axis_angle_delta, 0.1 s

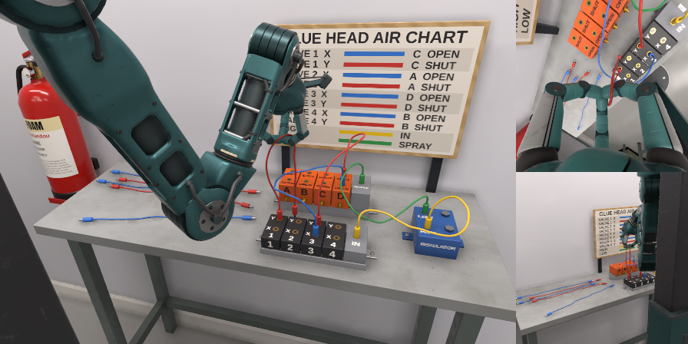R 456 -107 228, 22 8 -97, -96 -16 -23, 0, tips 0 -8 137, 7 4 138, -6 3 138. Base. Camera -189 -326 534, 80 35 -48, 37 -93 -5

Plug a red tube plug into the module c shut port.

position: 0.0 0.0 2.0; thumb: 0.0 0.4 -0.3; index: -0.7 -0.4 -0.5; middle: 0.8 -0.5 -0.6
